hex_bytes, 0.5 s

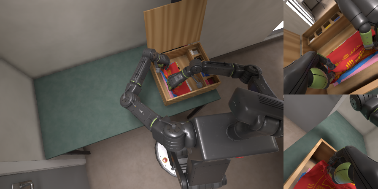R 168 1084 414, -6 100 -1, -93 -6 -36, 0, tips 18 51 119, 21 63 124, 5 43 123, -12 51 122, -28 53 109. L 108 1095 564, -6 100 -2, -94 -6 -33, 0, tips 19 -51 120, 29 -57 126, 5 -46 123, -12 -47 122, -27 -49 110. Base. Camera 1194, -3 95 32, 100 3 0

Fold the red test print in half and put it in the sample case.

80089393E6127F3817FFF80080080080080080080080080080080080080080080080486D92760E8037FAFFC800800800800800800800800800800800800800800800800800800
